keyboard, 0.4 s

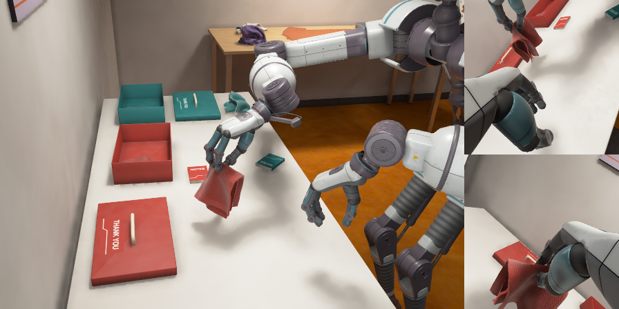R -15 580 1031, -35 92 -16, -80 -38 -46, 4, tips 19 49 151, 30 73 154, 6 75 154. L 262 633 865, 12 99 -5, 91 -13 -39, 43, tips 21 -26 153, 30 -90 155, 6 -90 154. Base. Camera 789, 1 47 88, 100 -2 0

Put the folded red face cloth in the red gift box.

R> a26 r2 s9 k3 e10 j5 x4 L> x1
